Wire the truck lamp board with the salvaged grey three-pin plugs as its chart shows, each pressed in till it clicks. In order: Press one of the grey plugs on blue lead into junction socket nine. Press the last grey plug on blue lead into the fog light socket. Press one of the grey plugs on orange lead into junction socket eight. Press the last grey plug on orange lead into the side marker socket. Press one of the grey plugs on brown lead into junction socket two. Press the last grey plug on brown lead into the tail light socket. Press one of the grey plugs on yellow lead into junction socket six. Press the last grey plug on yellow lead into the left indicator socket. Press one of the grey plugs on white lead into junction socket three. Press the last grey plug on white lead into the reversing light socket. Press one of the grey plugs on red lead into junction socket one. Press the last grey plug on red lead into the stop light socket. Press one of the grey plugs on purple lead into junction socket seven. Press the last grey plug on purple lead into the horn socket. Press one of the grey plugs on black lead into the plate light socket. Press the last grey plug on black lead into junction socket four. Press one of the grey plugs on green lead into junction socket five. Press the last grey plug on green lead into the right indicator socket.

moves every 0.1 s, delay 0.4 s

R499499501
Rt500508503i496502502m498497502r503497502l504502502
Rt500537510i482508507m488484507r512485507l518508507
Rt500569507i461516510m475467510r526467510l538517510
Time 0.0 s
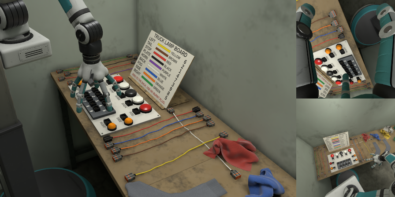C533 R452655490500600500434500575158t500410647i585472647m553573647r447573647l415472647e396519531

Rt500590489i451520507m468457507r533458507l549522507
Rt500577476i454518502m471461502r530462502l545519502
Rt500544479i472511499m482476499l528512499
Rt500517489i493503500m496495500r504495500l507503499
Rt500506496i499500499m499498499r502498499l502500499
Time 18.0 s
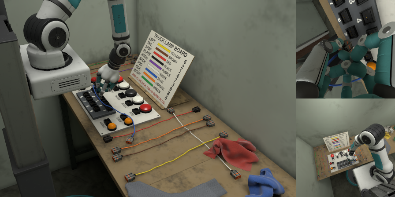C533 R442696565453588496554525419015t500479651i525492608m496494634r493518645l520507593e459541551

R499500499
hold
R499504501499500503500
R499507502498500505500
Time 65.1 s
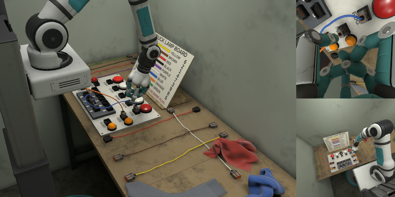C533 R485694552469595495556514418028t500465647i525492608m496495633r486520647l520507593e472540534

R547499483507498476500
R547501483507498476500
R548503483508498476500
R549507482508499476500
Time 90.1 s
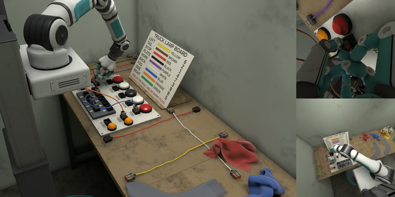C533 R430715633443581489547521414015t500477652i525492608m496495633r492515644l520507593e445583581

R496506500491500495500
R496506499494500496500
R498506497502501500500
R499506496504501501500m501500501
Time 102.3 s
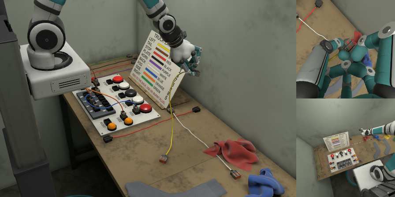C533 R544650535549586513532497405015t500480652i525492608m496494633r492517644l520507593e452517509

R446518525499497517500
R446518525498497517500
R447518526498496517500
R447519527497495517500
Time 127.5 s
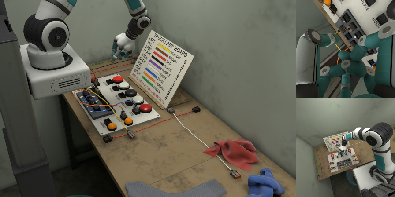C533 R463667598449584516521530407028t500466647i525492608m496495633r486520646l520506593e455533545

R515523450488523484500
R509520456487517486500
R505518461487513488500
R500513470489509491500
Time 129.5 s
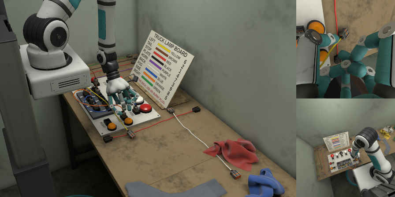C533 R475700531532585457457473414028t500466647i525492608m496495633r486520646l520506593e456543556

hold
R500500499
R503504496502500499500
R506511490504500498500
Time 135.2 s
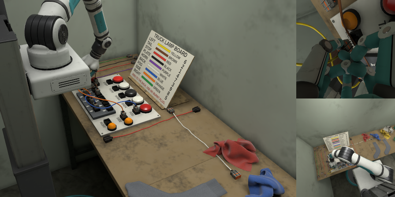C533 R411709623447583484551517416015t500480651i525492608m496495633r493518644l520506593e433570581

hold
hold
hold
hold
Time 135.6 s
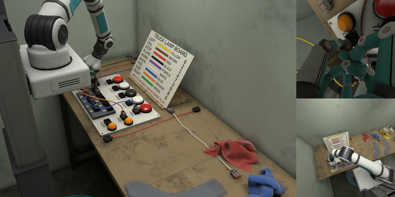C533 R411709624447583485551517416015t500480651i525492608m496495633r493518644l520506593e433570581

hold
hold
R500503498500500501500
R500507498499500501500
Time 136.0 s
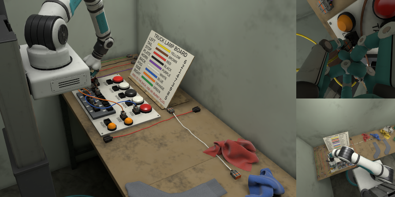C533 R412709624447583485551517416015t500480651i525492608m496495633r493518644l520506593e433570581

R500507498
R499505498
R499503499
R500503499
R500502499503500496500
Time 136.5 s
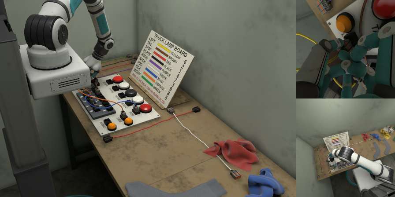C533 R412711624446583484551517416015t500480651i525492608m496495633r493518644l520506593e434572581

R499502498505500493500
R499502497506500496500
R500503497505501500500
R499504500498501498500
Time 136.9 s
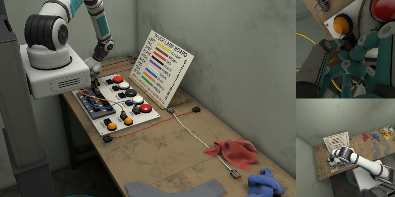C533 R412713624446583484551517416015t500480651i525492608m496495633r493518644l520506593e434574582

R498505501493500496500
R498506499499500499500
R500507496507500503500r507480488
R499507497501501500500
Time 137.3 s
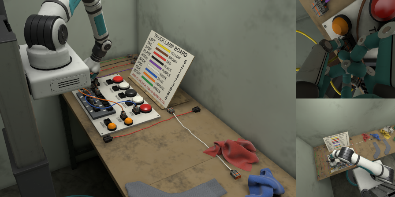C533 R412714624450586490552520417015t500480651i525492608m496495633r492518644l520506593e433570581

R497507500493501496500
R498507498499500499500
R501507495508500504500
R500507497502501501500
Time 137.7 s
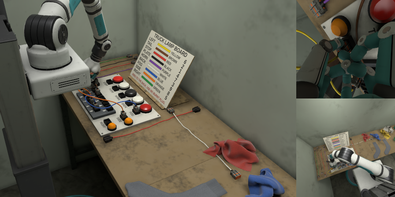C533 R412715624451586489552520417015t500480651i525492608m496495633r492518643l520506593e432571581

R498506500492501495500
R497506500494501497500
R499506497502501501500
hold
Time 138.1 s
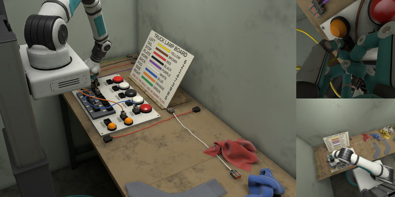C533 R412716624451586490553520417015t500481651i525491608m496495633r491518643l520506593e433572582

hold
hold
R499503497m500500501
R499501497m500500502
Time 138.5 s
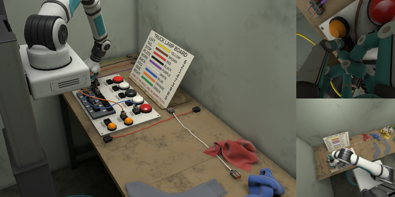C533 R411716624452587486553516416015t500481650i525491608m496494633r492519643l520506593e431573582

R500499497
R500498497
hold
hold
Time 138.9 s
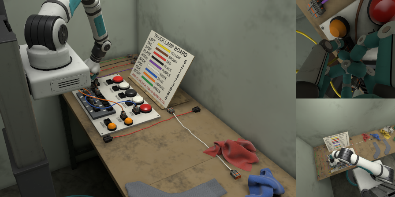C533 R411716624452587487553516417015t500481650i525491608m496494633r492519643l520506593e432573582

Rt500504496m500501499r500497497
Rt500489499m500501498r495506499
Rt500488499
Rt500487499r495506499
Rt500487498i500501500m500500501r498504500
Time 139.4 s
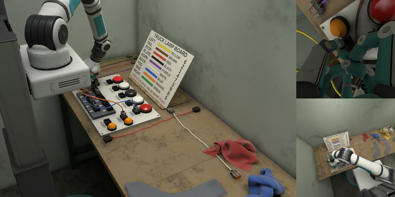C533 R411715624452587487552516416015t500481650i525491608m496494634r492519643l520506593e432572582

Rt500487498i500501500r500501501
Rt500488499i500501500r501499501
Rt500493500i500501500
Ri500501500
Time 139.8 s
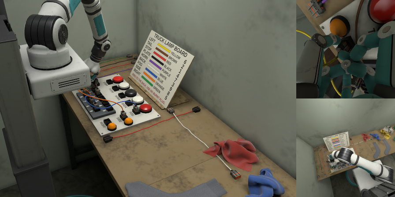C533 R411715624452587487553516416027t500469649i525491608m496495632r488524642l520506593e432572582

Ri500501500r501499500
Ri500501500
Ri500501500
R500497499i500501500
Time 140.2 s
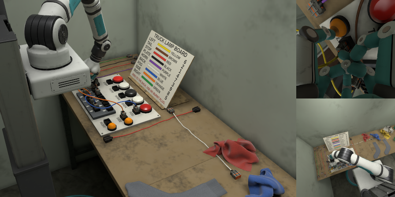C533 R411715624453587487553516416037t500455647i525491608m496495633r488525643l520506593e432572582

R501489499501501501500i500501500
R504478500i501500500
R510465502t500505500i500499500r499498502
R517455503t500508500r498497503
R522448505t500508499r498497503
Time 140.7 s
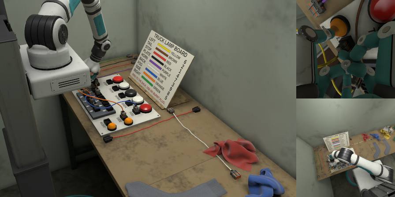C533 R412714624452587487552517416037t500454648i525491608m496495633r489524643l520506593e432570581

R525445506499500501500t500506499
R527444506r499498501
R530446504t500502500
R537455497502497502500
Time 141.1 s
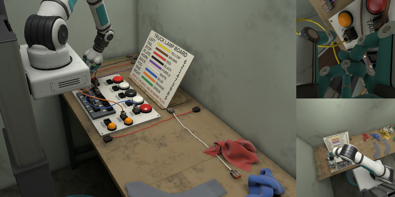C533 R417698625452587488552518416032t500460648i525491608m496495633r487522645l520506593e434561577

R545467487505493505500t500501500
R550487476511489509500
R551504468517487511500
R550513463519489510500
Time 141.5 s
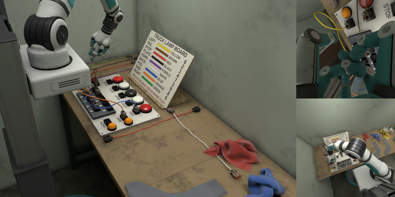C533 R430675628451586488552518416029t500464647i525490608m496494633r486520647l520506593e438548569

R549513462519492507500
R549510461523491505500
R549507461527490503500
R549504460529491500500
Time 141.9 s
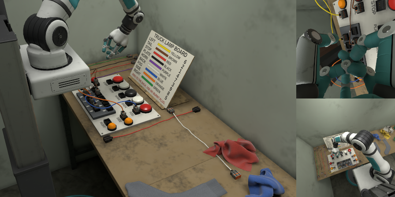C533 R452671617441581496560541431028t500465647i525490608m496494633r486520647l520506593e451545561

R549502460528492497500
R549500460528493493500
R549500460528494490500
R548502460528493486500
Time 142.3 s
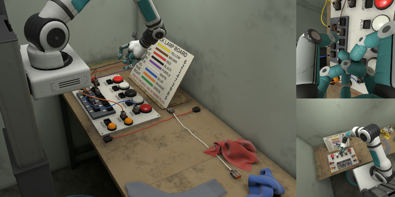C533 R474675601435574517564566460028t500465647i525490608m496494633r486520647l520506593e467547550

R547504460527493483500
R546511461526492481500
R544518462525492479500
R541527465523492478500
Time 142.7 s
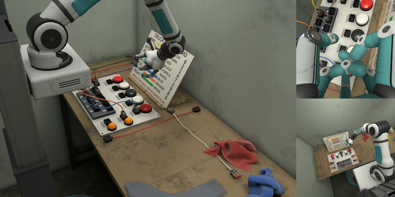C533 R496675584440568542574567496028t500465647i525490608m496494633r486520647l520506593e480548534

R537534468521491477500
R534539470520490474500
R532540472519490472500
R527539477515492474500
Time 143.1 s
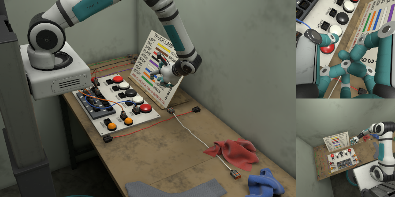C533 R517682568454564562588538527028t500465647i525490608m496494633r486520647l520506593e490555518

R521537484511494479500
R510533496506497487500
R501528506
R498516507
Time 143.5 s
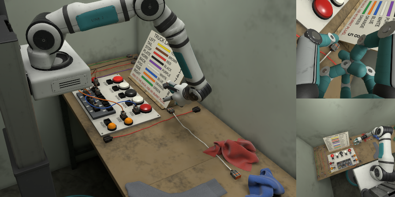C533 R533699556467558574589492546028t500465647i525490608m496494633r486520647l520506593e500572506

hold
hold
hold
hold
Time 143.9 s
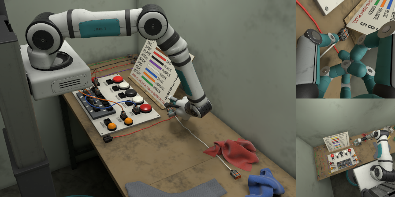C533 R537713555473557578584475548028t500465647i525490608m496494633r486520647l520506593e503589503

hold
R499499501
R498499502
hold
R499499500
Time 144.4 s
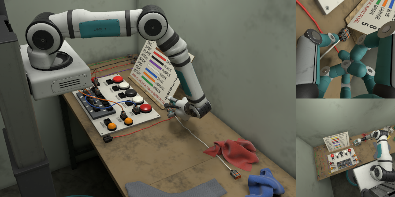C533 R537713555473557578584475548028t500465647i525490608m496494633r486520647l520506593e503588503

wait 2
R497506507500499500500
R495513515499498500500
R493515519499497500500
R493514519500497500500
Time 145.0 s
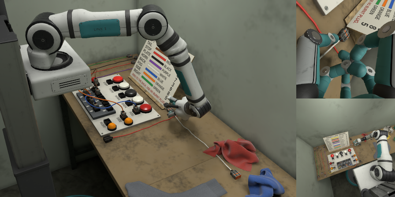C533 R537713555473557578584475548028t500465647i525490608m496494633r486520647l520506593e503588504

R493512518
R494509515
R496504509
R498501502500500500500
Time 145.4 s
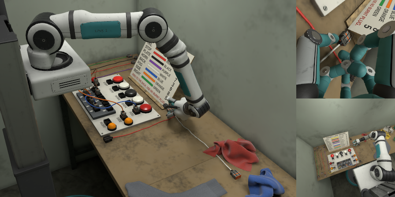C533 R534718562470558576583476551028t500465647i525490608m496494633r486520647l520506593e503594509

R499499499
hold
hold
hold
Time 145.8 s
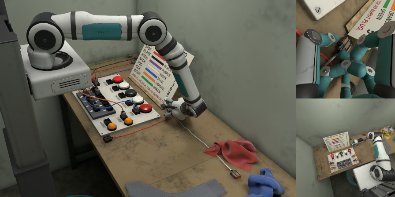C533 R533722567469558576582476552028t500465647i525490608m496494633r486520647l520506593e503597512

Rt500510504r505493500
Rt500513502r510486492
Rt500516499r510486491
Rt500522493r510487490
Rt500524491r508486490
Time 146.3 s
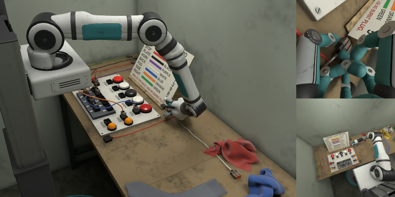C533 R533722567469558576582476552028t500465647i525490608m496494633r486520647l520506593e503597512

Rt500525490r505484490
Rt500524489
Rr503480489
Rt500521489r504479488
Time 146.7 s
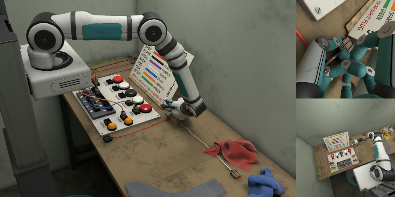C533 R533722567469558576582476552015t500477650i525490608m496494633r495516644l520506593e503597512

hold
hold
R501489497
R501479493
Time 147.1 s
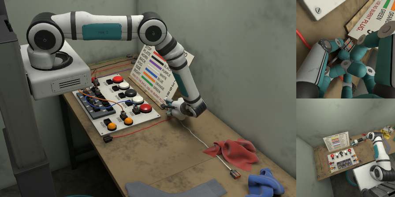C533 R533722567469558576582476552015t500479651i525490608m496494633r494517644l520506593e503597512

R496475488499499501500
R490476484498497503500
R485480481497495505500
R480484480496493507500
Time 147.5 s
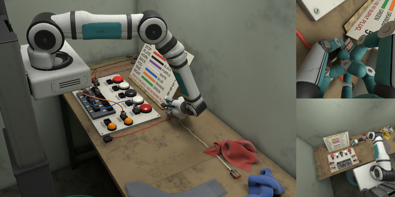C533 R533719566469558576582476552015t500479651i525490608m496494633r494517644l520506593e503595512

R478485480496493507500
R478486480496493506500
R478487480496493507500
R478488480496493506500
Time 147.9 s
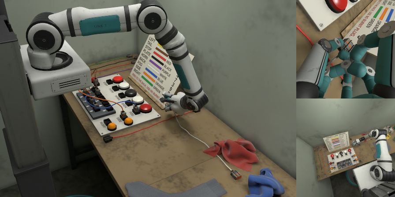C533 R528710559462558572581482556015t500479651i525490608m496494633r494517644l520506593e502585509

R478488479498492504500
R478489478500491502500
R479489477500491500500
R479490476500491500500
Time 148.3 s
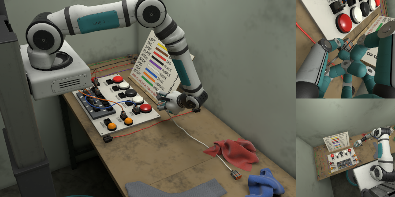C533 R518704550450558564576494565015t500479651i525490608m496494633r494517644l520506593e501578506

R479490476500491500500
R479491477500491501500
R480491478499492500500
R483492481499493500500
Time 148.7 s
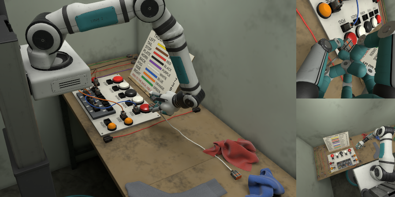C533 R509699540441558557567496574015t500479651i525490608m496494633r494517644l520506593e500573503

R490495489
hold
R499499500
hold
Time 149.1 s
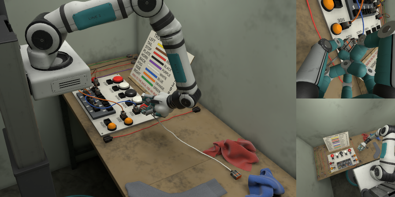C533 R500696530435558549558496581015t500479651i525490608m496494633r494517644l520506593e499567499

hold
R493496502495502504500
R485491505488506509500
R476486509481510513500
R469483511475512517500
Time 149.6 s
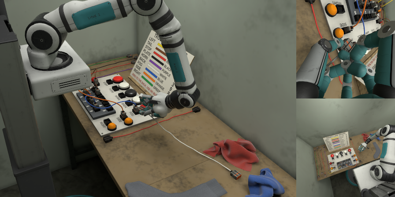C533 R498695528434558547556496583015t500479651i525490608m496494633r494517644l520506593e498566498

R466481514471512518500
R465481516469512517500
R465483521466511515500
R465486526464508512500
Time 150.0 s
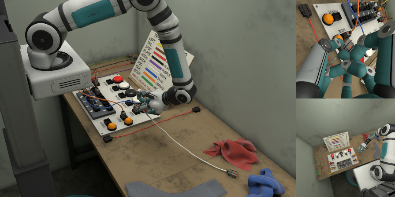C533 R492692530431557544562517576015t500479651i525490608m496494633r494517644l520506593e496562501

R467489532463506508500
R470492537462505504500
R472494541462505500500
R472496545463506495500
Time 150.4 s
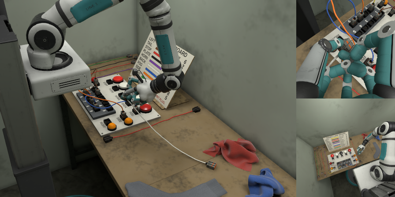C533 R477684538423556530563563545015t500479651i525490608m496494633r494517644l520506593e491553512

R476496545465509490500
R481495544466512487500
R488494546470516484500
R495492550474519481500
